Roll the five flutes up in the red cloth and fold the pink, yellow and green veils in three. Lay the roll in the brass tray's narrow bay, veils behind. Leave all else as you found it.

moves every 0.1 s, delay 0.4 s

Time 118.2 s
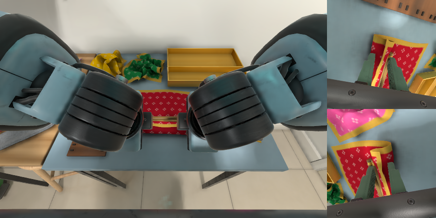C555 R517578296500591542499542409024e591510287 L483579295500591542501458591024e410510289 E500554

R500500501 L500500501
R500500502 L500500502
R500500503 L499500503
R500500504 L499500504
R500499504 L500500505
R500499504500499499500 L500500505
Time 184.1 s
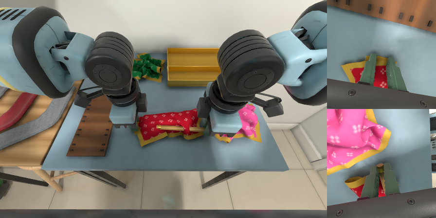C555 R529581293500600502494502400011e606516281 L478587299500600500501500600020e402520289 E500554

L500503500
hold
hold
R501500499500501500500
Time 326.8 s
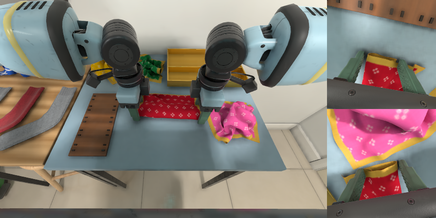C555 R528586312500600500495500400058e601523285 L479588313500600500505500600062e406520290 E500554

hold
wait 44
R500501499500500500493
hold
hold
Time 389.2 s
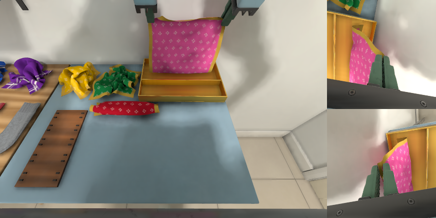C555 R544539359501587548500548413008e601510283 L491540360500588548501452588001e427508292 E500554

R500502495 L500502495
R500504491499501501500 L500504489499500500500
R500505489498500501500 L500506486498500500500
R501506488497500500500 L500507485498500500500
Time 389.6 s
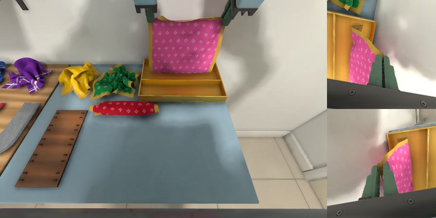C555 R544539359501587549500549413008e601510283 L491540360500587548501452587001e427508292 E500554

R501508488497500500500 L500508485498500500500
R500509488498500500500 L500509484498500500500e493500499
R500510488498500500500 L500510484498500500500e494499499
R500510488498500500500 L500509486498500500500
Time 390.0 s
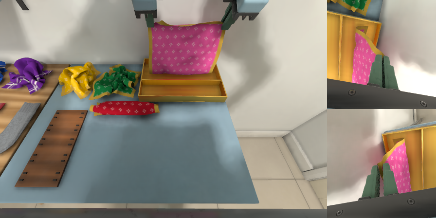C555 R544540355500588547499547412008e602511282 L491542355500588547501453588001e425508292 E500554

R500510490498500500500 L500510488498500500500
R500510492498500500500 L500510489
R500510494 L500510492499500500500
R500509496 L500510495
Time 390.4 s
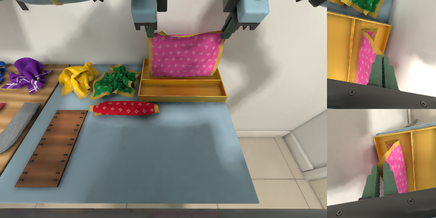C555 R544545349500590544499544410008e606513281 L491546348500590544501456590001e421509292 E500554

R500509499e502501499 L500510500499500500500
R500510503 L500509503
R500509507 L500509507501500500500
R500511509501500500500 L500511509
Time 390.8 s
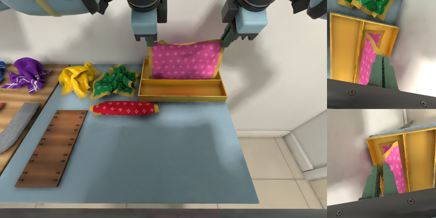C555 R544549347500590543499543410008e607514280 L491550344501590543501457590001e419511292 E500554

R500510511502500500500 L499511511501500500500
R500510513502500500500 L500510513502500500500
R500510514502500501500 L500509514502500500500
R500510514503500500500 L500510514502500500500
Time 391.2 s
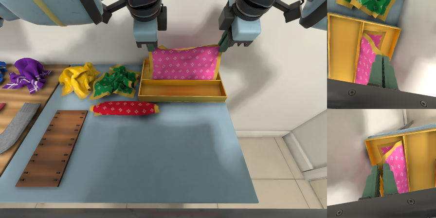C555 R544554349501590543499543410008e607516281 L491555347501590543501457590001e420513293 E500554

R500509514 L500510514502500500500
R500510513502500500500 L500510513502500500500
R500511512 L500510513502500500500
R500511512502500500500 L500511512502500500500
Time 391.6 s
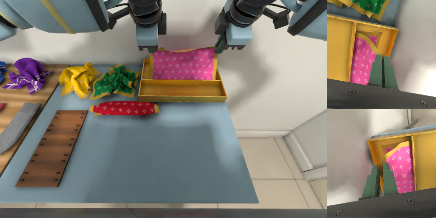C555 R544558354500589545499545411008e606518282 L491559352500589545501455589001e421516294 E500554

R500511513502500500500 L500511513502500500500
R500512513502500500500e494503504 L500512513502500500500
R500511513 L500512513502500500500
R500510512502500500500 L500511513502500500500
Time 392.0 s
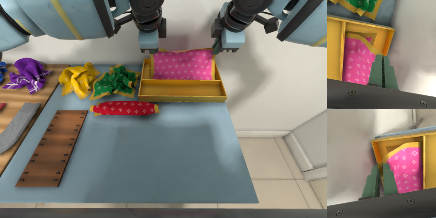C555 R544562360500588547499547412008e604521284 L491563358501588548501452588001e422519295 E500554

R500511511 L500511511
R500510511502500500500 L500509510502500500500
R500507509 L500506509
R500505506 L500505506
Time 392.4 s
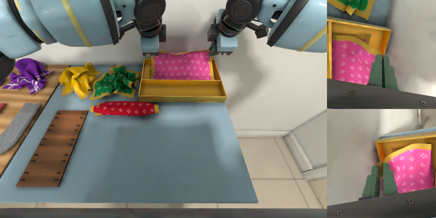C555 R544567365501587550499550413008e601523285 L491569363501587550501450587001e424522295 E500554

L500503503
hold
hold
R501500500
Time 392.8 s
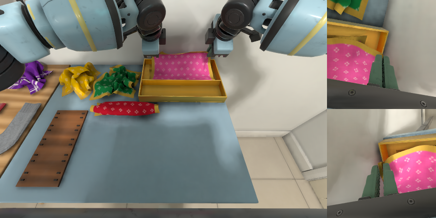C555 R544571370501586551499551414008e600526287 L491572367500586551501449586001e426525296 E500554

hold
hold
R500504497499500500500 L500503497499500500500
R500508494497500501500 L500507494497500500500
R500509493496500501500 L500509492496500500500e500501501
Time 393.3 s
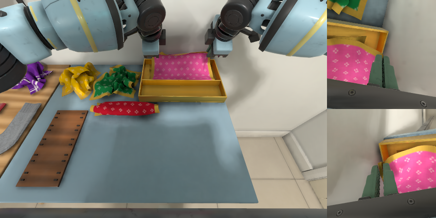C555 R544571370501586551499551414008e599526287 L491573368501586552501448586001e427525296 E500554

R499508492495500500500 L500508492496500500500e499498500
R499508491495500499500 L500508492495500500500e500501500
R500507491495500500500 L500508491494500500500
R500508491494500500500 L501509490494500500500
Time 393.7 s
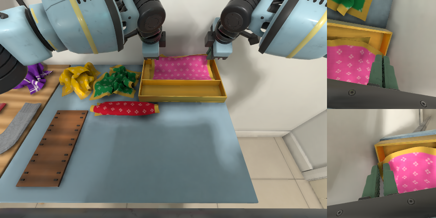C555 R544574368500588548499548412008e600527287 L491575365500588548501452588001e426526296 E500554

R501508491494500500500 L501508491494500500500
R500509490494500500500 L500508491494500500500
R500509490493500500500 L500508490493500500500
R500509490492500500500 L500509490492500500500
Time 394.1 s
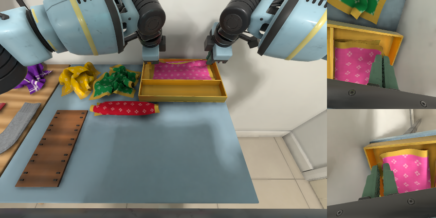C555 R544577365500591542499542409008e600528287 L491578362500591542501458591001e426526296 E500554

R500508490492500500500 L500509490492500500500
R500507492493500500500 L500508491493500500500
R500505494495500500500 L500505494495500500500
R500503497 L500503497
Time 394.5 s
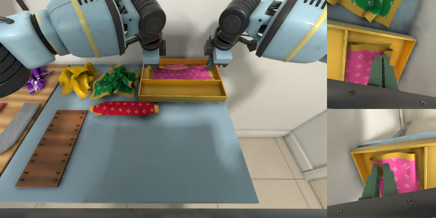C555 R544580360500594533499533406008e599529287 L491581358500594533501467594001e427528296 E500554

hold
hold
hold
R500500498505500500500e508496496 L499500499505500500500
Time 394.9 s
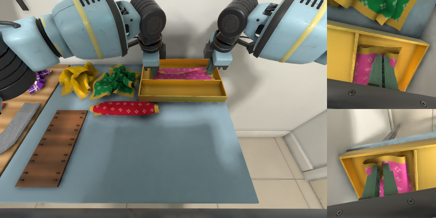C555 R544583357500597525499525403008e598530287 L491584355500597525501475597001e428530296 E500554

R500501496510500500500 L499501498510500500500
R501500495514500500500 L498501497514500500500
R501500495515500500500 L499500497516500500500e484495497
R500501495514500500500 L499500496515500500500
R500500495512500500500 L499500497512500500500
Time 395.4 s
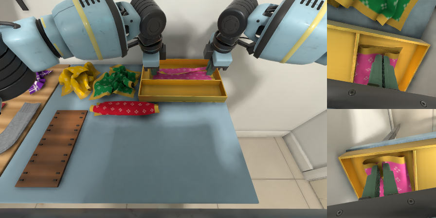C555 R544583357500596527499527404008e599530287 L491584354500596527501473596001e427530296 E500554

R500500497507500500500 L500501498507500500500
hold
hold
hold
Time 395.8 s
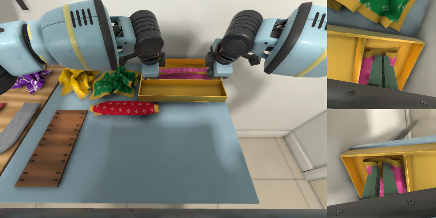C555 R544583355500588547499547412008e607530283 L490584353500588548501452588001e420528295 E500554

hold
R500499501 L499500502
R500499503501500499510 L499499504
R500498504501500499508 L500499504
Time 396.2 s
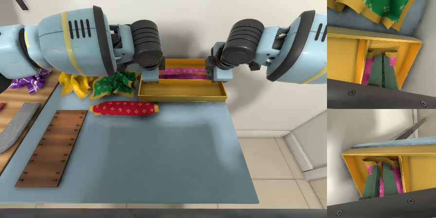C555 R544583354500585552499552415008e609531282 L490585352501585553501447585001e419528295 E500554

R501498503501500500508 L500498503500500500517
R500497502 L500497502
R500496500500500500500 L500496500
R500493496498500500500 L500493497498500501500
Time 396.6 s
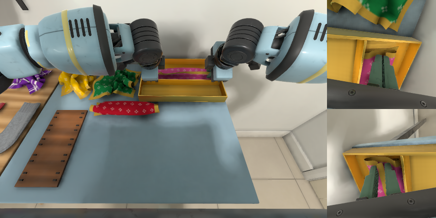C555 R544583355501585553499553415018e608531282 L490584354501585553501447585001e419529295 E500554

R501491492496500500500 L499490494496500500500
R502488491495500500500 L499487492495500500500
R501487491494500500500 L498486491494500500500
R500486492494500500500 L499486492494500500500
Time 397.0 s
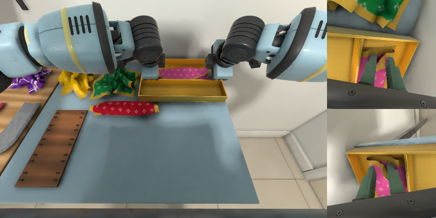C555 R544581355501585552499552415021e608530282 L490583354500586552501448586018e419528295 E500554

R500486493493500500500 L498486493494500500500
R501485494493500500500e496487501 L498485493493501500500
R500485495494500500500 L499484494493500500500
R500487496495500500500 L499487495494500500500
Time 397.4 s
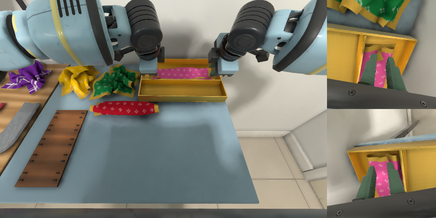C555 R545576351501589546499546411021e609527281 L489578351500589546501454589018e419525295 E500554

R500490497495500500500 L499491496495500500500
L499495498
hold
R500500499
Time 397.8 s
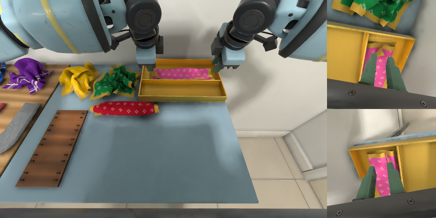C555 R545570349501593538499538407021e608523282 L489571348500593537501463593018e419522295 E500554

L500500500
R500500501 L500500501
R500501505 L501501506
R499502510499500500500 L503502511
